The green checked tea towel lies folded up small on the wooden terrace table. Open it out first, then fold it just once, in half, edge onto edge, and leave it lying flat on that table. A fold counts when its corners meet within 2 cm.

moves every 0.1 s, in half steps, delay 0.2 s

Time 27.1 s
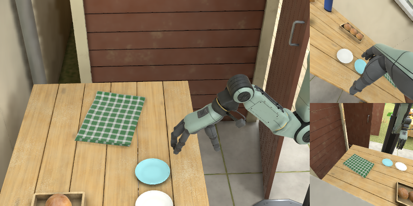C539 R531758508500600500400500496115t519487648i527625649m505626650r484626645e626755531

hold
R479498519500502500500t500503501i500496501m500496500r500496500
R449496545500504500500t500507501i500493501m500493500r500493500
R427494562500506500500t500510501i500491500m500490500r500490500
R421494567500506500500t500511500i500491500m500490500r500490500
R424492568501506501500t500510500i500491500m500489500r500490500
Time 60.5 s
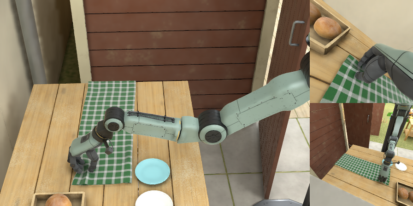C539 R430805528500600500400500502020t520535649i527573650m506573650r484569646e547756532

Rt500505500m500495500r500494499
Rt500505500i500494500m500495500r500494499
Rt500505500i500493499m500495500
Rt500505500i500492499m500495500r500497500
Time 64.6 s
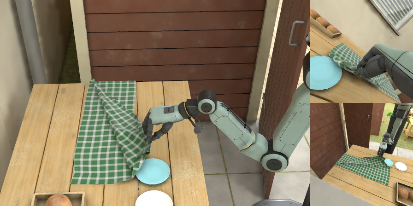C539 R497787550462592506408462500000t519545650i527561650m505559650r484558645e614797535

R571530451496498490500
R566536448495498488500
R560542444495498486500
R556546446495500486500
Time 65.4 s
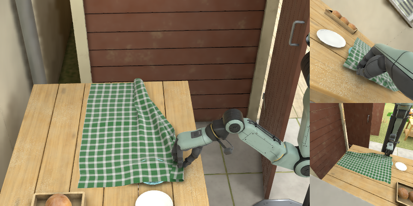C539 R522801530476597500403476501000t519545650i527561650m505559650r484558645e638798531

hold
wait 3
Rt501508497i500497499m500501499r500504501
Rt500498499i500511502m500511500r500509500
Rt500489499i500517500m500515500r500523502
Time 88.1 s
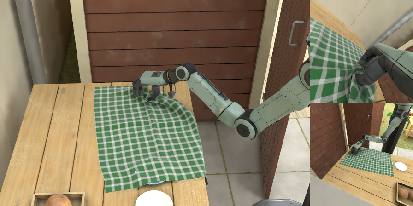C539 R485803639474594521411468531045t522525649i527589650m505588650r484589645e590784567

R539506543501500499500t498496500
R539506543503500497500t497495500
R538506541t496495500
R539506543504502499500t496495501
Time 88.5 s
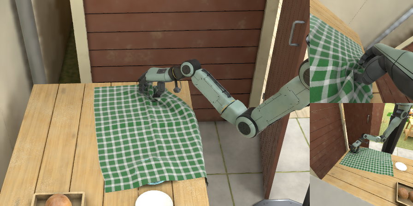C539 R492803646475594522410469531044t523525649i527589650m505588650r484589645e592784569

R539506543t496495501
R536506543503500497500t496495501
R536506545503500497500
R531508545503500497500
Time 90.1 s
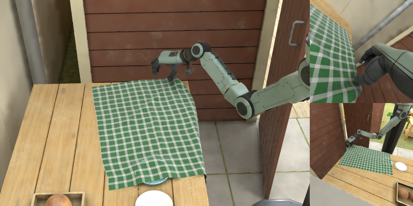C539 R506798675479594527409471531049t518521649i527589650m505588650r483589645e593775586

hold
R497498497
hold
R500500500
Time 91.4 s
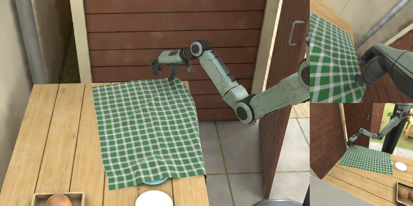C539 R510795664488598517411482542046t519524649i527589650m505588650r484589645e593777582

R552514482477520481500
R550514484477520481500
R547516486478518482500
R533524491486512488500
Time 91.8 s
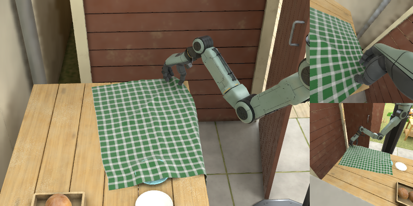C539 R522798660503600500418503558046t519524649i527589650m505588650r483589645e593777583

R517528501
R511528506
R511524512
R513514520
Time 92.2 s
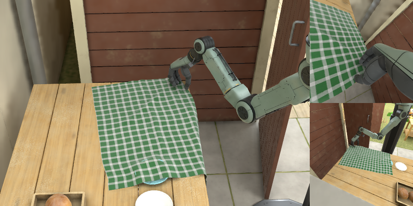C539 R527803659508599494422510562046t519524649i527589650m505588650r484589645e594777583

R517504530
R521504535
R521504535
R521504535i500501501
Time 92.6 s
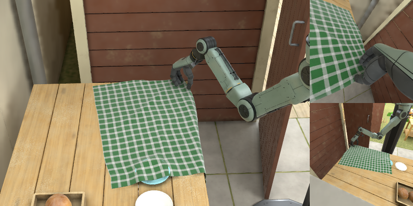C539 R531805664508599494422510561045t519524649i527588649m505588650r484589645e595777585

R521504535
R520500533i500502501
R517496533
R510482526
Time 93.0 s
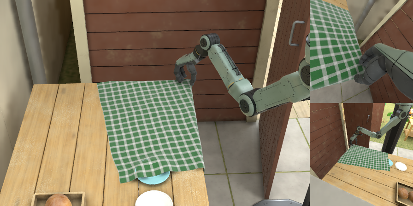C539 R535804672508599494422510561045t520524649i528587650m505588650r484589645e597773590

R498466513
R472460493503492503500
R446466474507482507500i500499500
R429472462508478512500i500499499
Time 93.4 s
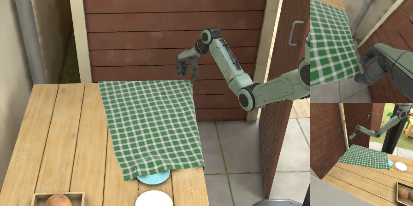C539 R536800676508599494421510561046t520524649i527589651m505588650r484589645e596771594

R428480460508478512500
R454488474504486507500
hold
hold
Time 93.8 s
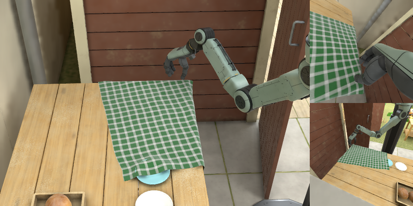C539 R521794668501600500412501548045t520524649i527588650m505588650r484589645e592770591

hold
hold
hold
hold
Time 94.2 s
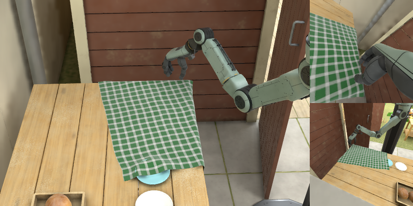C539 R520794668501600500412500547045t520524649i527588650m505588650r484589645e592770591

R500500500
hold
hold
hold
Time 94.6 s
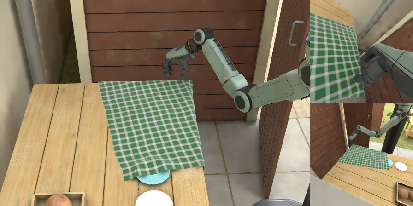C539 R520794668501600500412500547045t520524649i527588650m505588650r484589645e592770591

hold
hold
hold
hold
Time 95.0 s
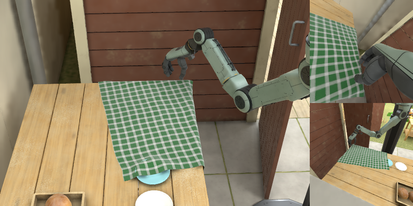C539 R520794668501600500412500547045t520524649i527588650m505588650r484589645e592770591

R496500493500498500500
R481498458501492501500
R462498421501486501500
R454500403501484501500
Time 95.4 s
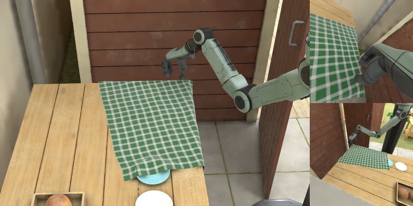C539 R520794667500600500411500546045t520524649i527588650m505588650r484589645e591770591

R454498403500484503500
R456498405499484501500
R456498405499484501500
R454500403500484503500
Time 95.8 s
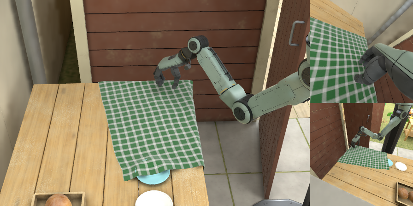C539 R510794646498600501406498535045t520524649i527588650m505588650r484589645e590776581

R454498403500484503500
R454498403499484501500
R456500405499484501500
R457502403500484503500
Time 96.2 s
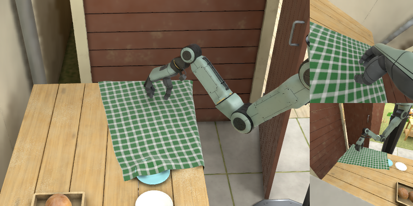C539 R498793622497600502403497522045t520524649i527588650m505588650r484589645e586781570

R459502402500484503500
R460504401499484501500
R462508402499482499500
R463510401499482499500
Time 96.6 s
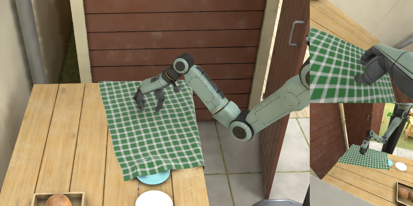C539 R490794603495600502401495512045t520524649i527588650m505588650r484589645e584782563

R466510401499482499500
R469512401499482499500
R470512400499484499500
R469514398500484497500
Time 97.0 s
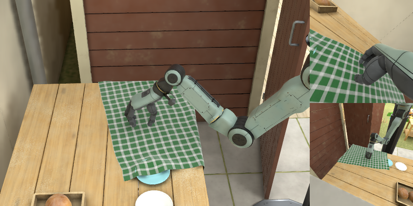C539 R482796581497600501400497498045t520524649i527588650m505588650r484589645e581783555

R467514400500482497500
R469514401499482499500
R471512407499484499500
R483506443
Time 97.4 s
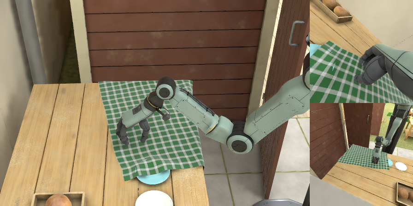C539 R475800556499600501401500483045t520524649i527588650m505588650r484589645e577783546

hold
R501500501
hold
hold
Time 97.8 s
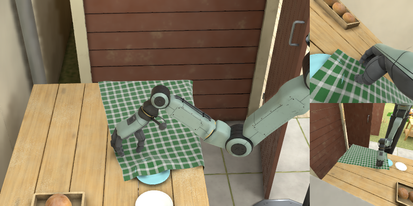C539 R472800548500600501402500480045t520524649i527588650m505588650r484589645e576783543

hold
R498516489
R498532480
R499530484
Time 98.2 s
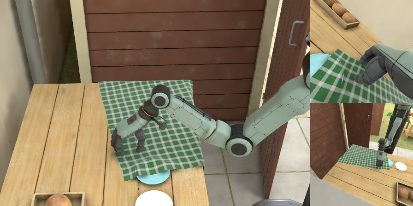C539 R472802547500600500402500480045t520524649i527588650m505588650r484589645e576783543

R496518493
R489508494
R478508488500502500500
R461508479500506500500i500501501
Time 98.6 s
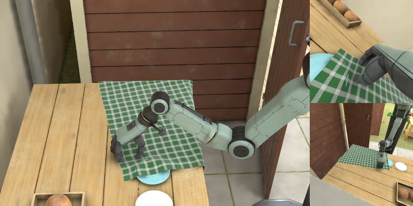C539 R472805545500600501402500480047t519522649i527588649m505588650r484589645e578784541

R449506471500508500500t501503500m500501501
R443506468499510501500t501504500
R442508469499510501500i500504501
R443508471500508500500m500502500
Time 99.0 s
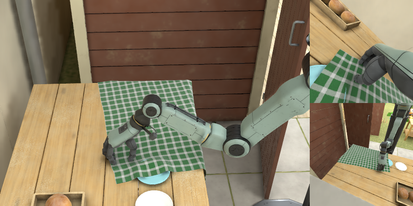C539 R463805540500600501401500484045t519523649i527586650m505588650r484589645e572781540

R443508471500508500500i500504500
R440508473500510500500t500500499i500504500
R439508478500512500500i500505500
R440508482500512500500m500502501
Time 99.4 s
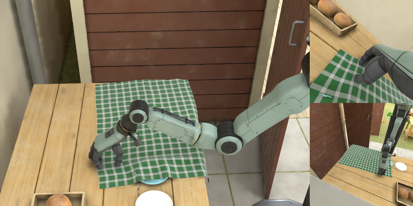C539 R450805534500600500400500491045t519524649i527587650m505588650r484589645e563774537

R438506486500510500500m500502501
R438506489501510501500
R441506489501510501500t500499501i501503501
R463506493500506500500
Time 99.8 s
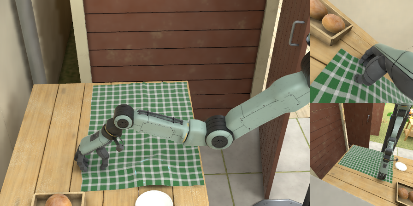C539 R437805531500600500400500499045t519524648i527589650m505588650r484589645e553764534

Rm500502501
R499508501500502500500
hold
hold
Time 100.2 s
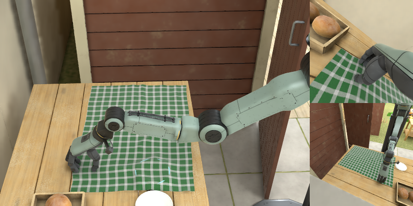C539 R431805530500600500400500503046t519524649i527589650m505589650r484589645e547757533

R501506501i500502501
R501500501i500502500e501494501
R501484501i500501500e501480501
R500466500m500499500e500464500
R500450500i500498500e499456501
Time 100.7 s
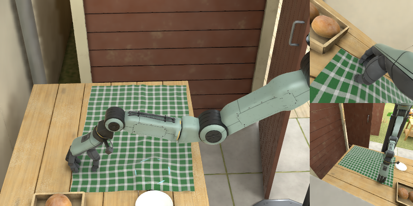C539 R431805530500600501400500504048t519524649i528591651m505590651r484589645e547755532

R500444500m500499499e499454501
R500454500e499458501
R500460500e500460500
R500462500e500460500
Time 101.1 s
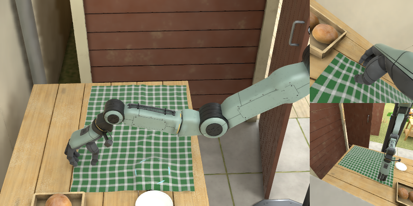C539 R431794530499600501400499504046t519524649i528589650m505589650r484589645e547745532

R500460500e500460500
R500462500e500460500
R500466500e501460501
R500478500e501466501
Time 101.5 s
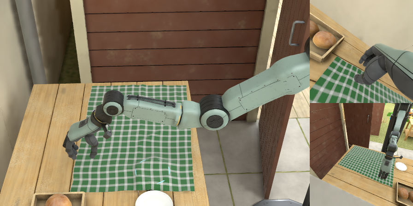C539 R431786530500600501400500504046t519524649i528589650m505589650r484589645e547739532

hold
hold
hold
hold
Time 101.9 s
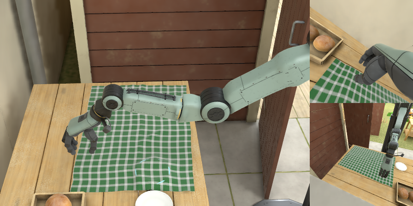C539 R431782530500600501400500504046t519524649i528589650m505589650r484589645e547732532

hold
R531504496500508500500t500501499i500499499m500499500
R561510490500514500500
R576514488500518500500
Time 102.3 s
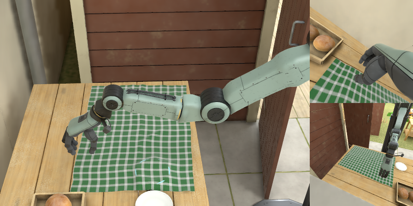C539 R433782530500600500400500506046t519524649i528588650m505589650r484589645e549735532

R583514486500522500500
R594520484500524500500
R601522483500524497500
R606520482500526497500
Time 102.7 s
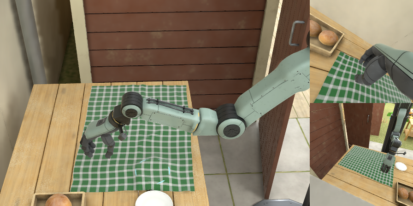C539 R449785527499600500402499520044t519525648i528588649m505588650r484589645e561747529

R608520482500528497500
R610522483500528497500
R608522482500528497500
R608522482500526497500
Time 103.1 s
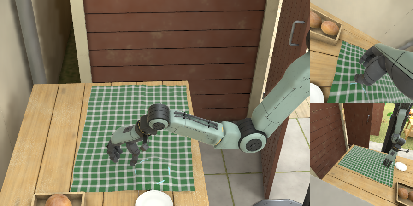C539 R472789523499600500408499539044t519525648i528588649m505588650r484589645e580761526

R607520483500526497500
R608522482500528497500
R608522482501528499500
R607522483501528499500
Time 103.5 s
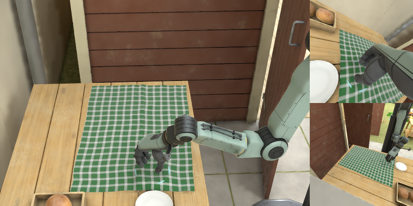C539 R498794519499600500419499559044t519525648i528588649m505588650r484589645e603770525

R608520482500528497500
R604520483499526499500
R573514490499518499500
R530506497
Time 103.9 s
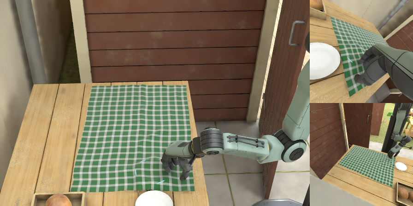C539 R518798516498600501431498573044t519525648i528588649m505588650r484589645e615773526

hold
hold
hold
hold
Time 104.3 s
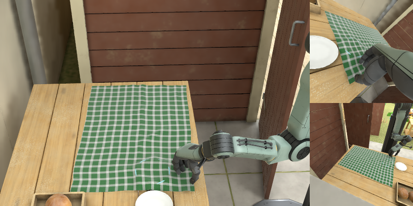C539 R525799515499600500436499576044t519525648i528588649m505588650r484589645e622774528

R503516497
R503530494
R503530494
R501518499
